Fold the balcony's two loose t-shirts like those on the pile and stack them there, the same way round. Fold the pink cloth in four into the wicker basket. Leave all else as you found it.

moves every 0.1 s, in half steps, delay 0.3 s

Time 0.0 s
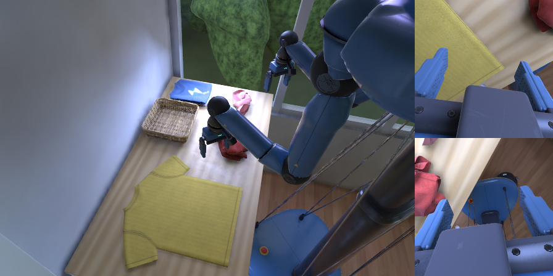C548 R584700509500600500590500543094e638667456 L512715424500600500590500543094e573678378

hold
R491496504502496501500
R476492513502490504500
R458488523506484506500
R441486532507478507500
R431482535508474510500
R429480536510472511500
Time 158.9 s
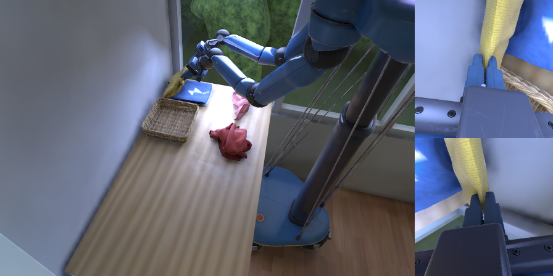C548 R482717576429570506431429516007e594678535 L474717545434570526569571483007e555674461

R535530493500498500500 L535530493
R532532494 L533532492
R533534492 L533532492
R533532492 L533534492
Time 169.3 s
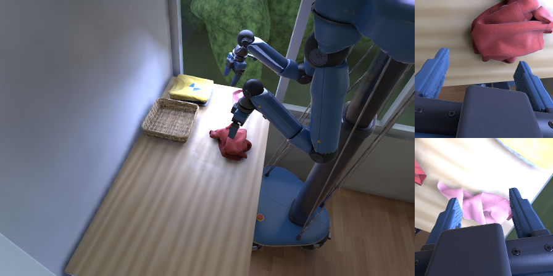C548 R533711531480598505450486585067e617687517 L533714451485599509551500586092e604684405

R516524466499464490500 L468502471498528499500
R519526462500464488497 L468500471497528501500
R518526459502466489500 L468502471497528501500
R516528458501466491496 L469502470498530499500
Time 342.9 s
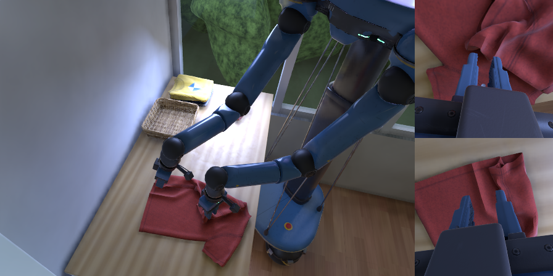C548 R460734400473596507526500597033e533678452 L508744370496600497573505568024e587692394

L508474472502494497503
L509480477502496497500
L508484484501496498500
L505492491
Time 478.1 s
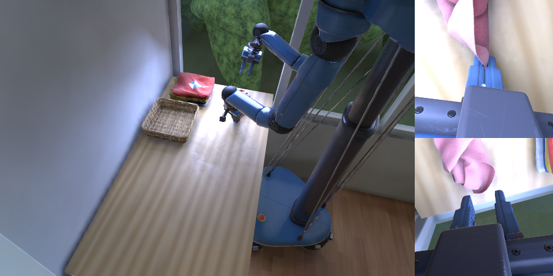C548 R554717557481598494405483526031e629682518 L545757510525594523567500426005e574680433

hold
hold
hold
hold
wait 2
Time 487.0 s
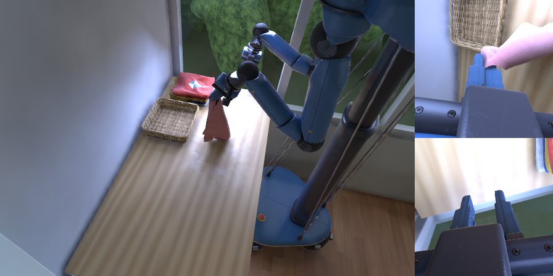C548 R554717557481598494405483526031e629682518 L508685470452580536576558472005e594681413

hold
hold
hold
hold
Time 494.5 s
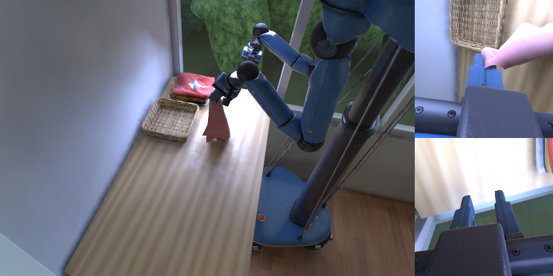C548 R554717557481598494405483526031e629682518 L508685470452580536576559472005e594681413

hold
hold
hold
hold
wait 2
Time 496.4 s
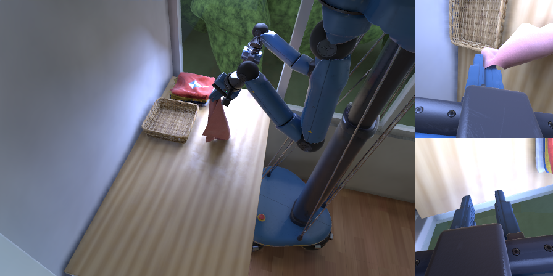C548 R554717557481598494405483526031e629682518 L508685470452580536576559472005e594681413

hold
hold
hold
hold
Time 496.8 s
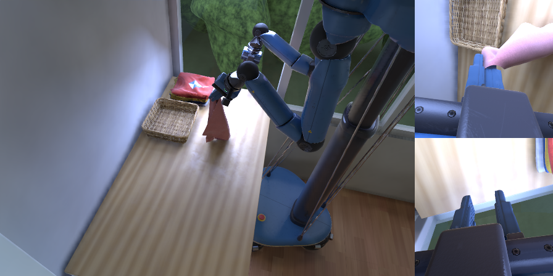C548 R554717557481598494405483526031e629682518 L508685470452580536576558472005e594681413

hold
hold
hold
hold
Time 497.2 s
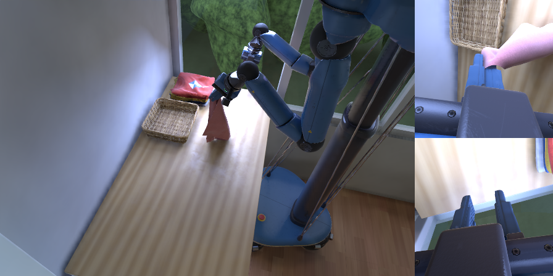C548 R554717557481598494405483526031e629682518 L508685470452580536576558472005e594681413

hold
hold
hold
hold
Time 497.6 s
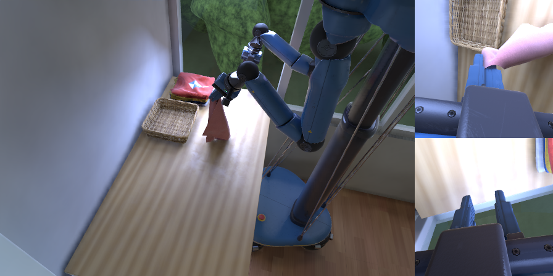C548 R554717557481598494405483526031e629682518 L508685470452580536576558472005e594681413

hold
hold
hold
hold
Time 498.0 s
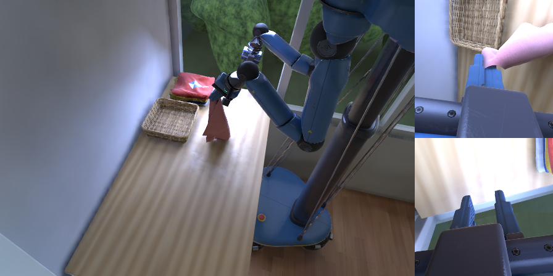C548 R554717557481598494405483526031e629682518 L508685470452580536576558472005e594681413

hold
hold
hold
hold
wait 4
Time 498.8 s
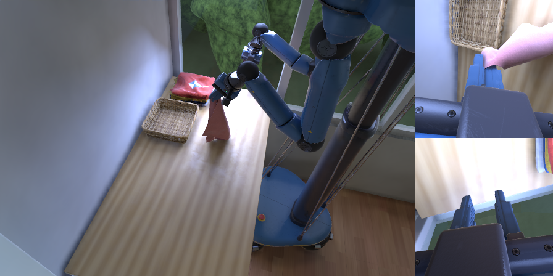C548 R554717557481598494405483526031e629682518 L508685470452580536576558472005e594681413

hold
hold
hold
hold
hold
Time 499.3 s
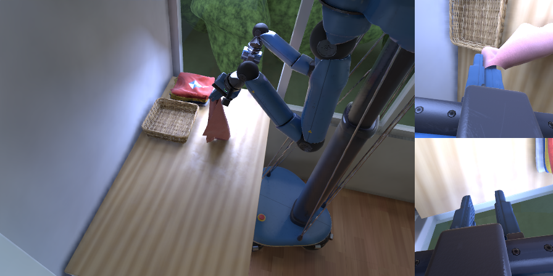C548 R554717557481598494405483526031e629682518 L508685470452580536576559472005e594681413

hold
hold
hold
hold
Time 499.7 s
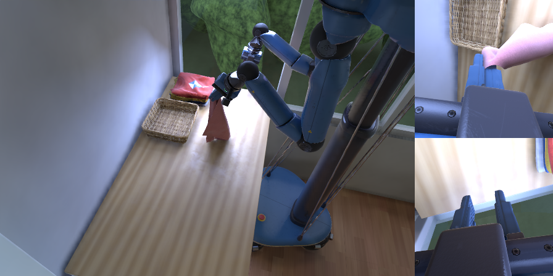C548 R554717557481598494405483526031e629682518 L508685470452580536576559472005e594681413

hold
hold
hold
hold
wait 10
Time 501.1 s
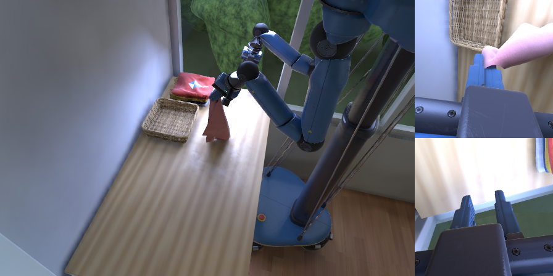C548 R554717557481598494405483526031e629682518 L508685470452580536576558472005e594681413

hold
hold
R500496500 L502496501
R500484500e499486502 L502484501e501486498
R500468500e499468502 L500468500e503468499
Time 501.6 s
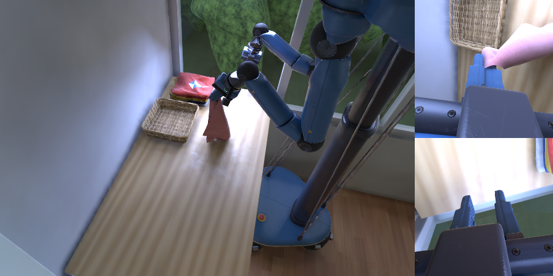C548 R554717557481598494405483526031e629682518 L508685470452580536576559472005e594681413

R500458500e499458502 L500458500e500458500
R501454498e499458502 L501454498e499458502
R501458498e499458502 L501458498e500458500
R500470500e500464500 L500470500e505462496
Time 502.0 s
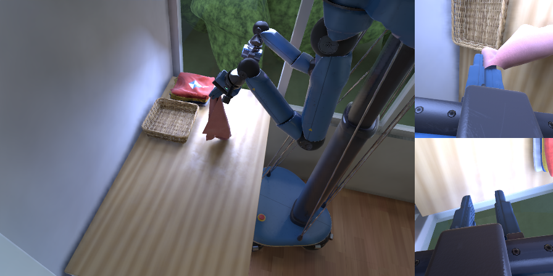C548 R554713557481598494405483526031e629678518 L509681470452580536576559472005e594678413

L500486500e505480496
R500498500
hold
hold
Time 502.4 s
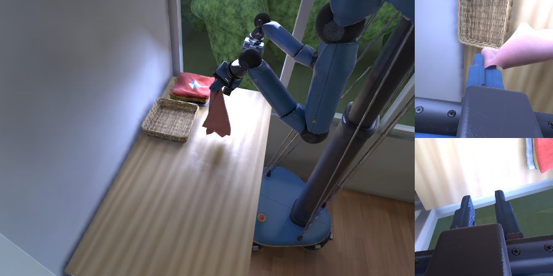C548 R554704557481598494405483526031e629669518 L509672470452580536576559472005e594668413

R500498500
hold
hold
B498503501
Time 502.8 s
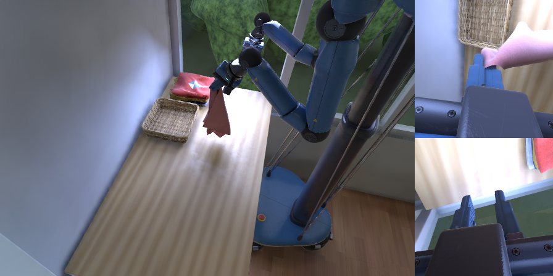C548 R554705557481598494405483526031e629669518 L509672470452580536576558472005e594668413

B495507502
B492512503
L501500494502500501500 B489516504
B485520506
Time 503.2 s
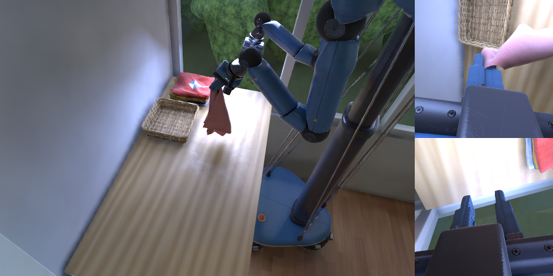C548 R554705557481598494405483526031e629669517 L509672469452580536576558472005e594668412

B483524507
B481528508
B478531509
L498498499 B476534510
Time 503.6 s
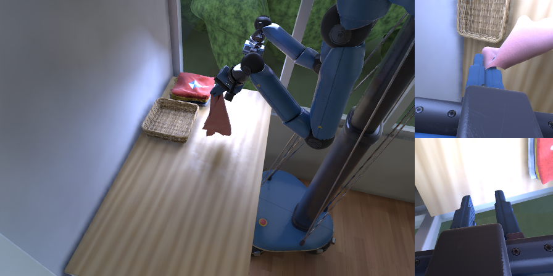C548 R554705548481598494405483525031e630669509 L509672460451580536576559473005e596668403

L499498497 B475536510
B473538511
B471540511
B471541512
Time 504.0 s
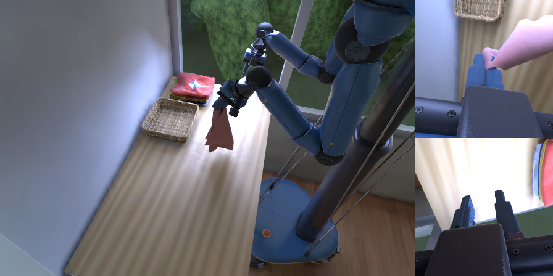C548 R553705529481598493404483522031e630669493 L512672440450580534577559475005e600668386

B471542512
B470542512
B471541512
B472540512
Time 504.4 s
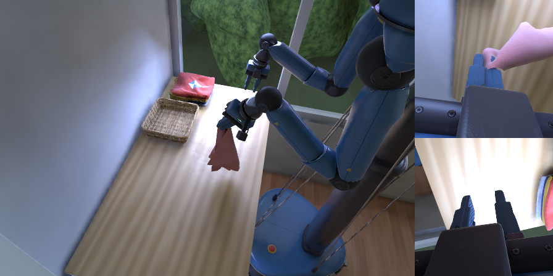C548 R554705505481598493403483519031e632669472 L515672415449580533578559478005e605668364

B472539511
B473538510
B475535510
B477532509
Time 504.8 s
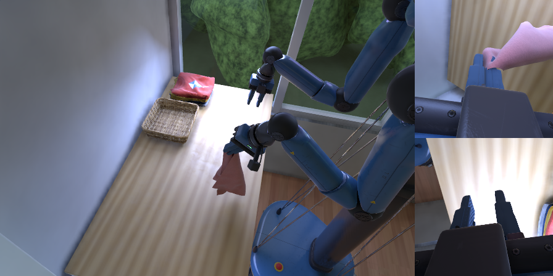C548 R555705477481598492403483515031e635669444 L520672385448580531579559481005e613668336

B480529509
B482527508
B484523506
B487519505
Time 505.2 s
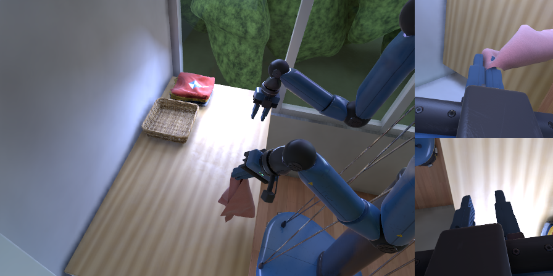C548 R557704458482598492402483512031e637669431 L525672365447579529579559483005e618668322

B490514504
B493509503
B496505502
hold
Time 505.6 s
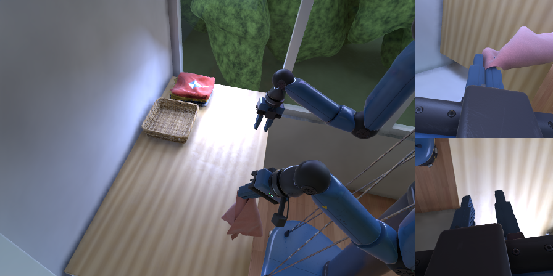C548 R559704445482598491402483510031e639669418 L528672351446580528579559485005e622668309

hold
hold
hold
hold
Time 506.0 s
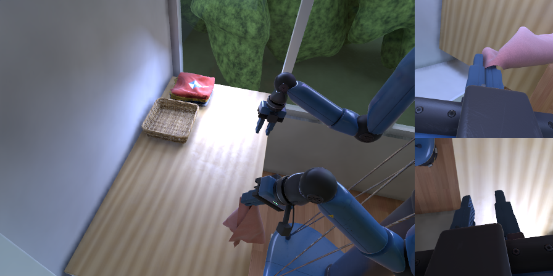C548 R559704441482598491402483510031e640669415 L529672347446579528579559486005e623668305

hold
hold
hold
hold
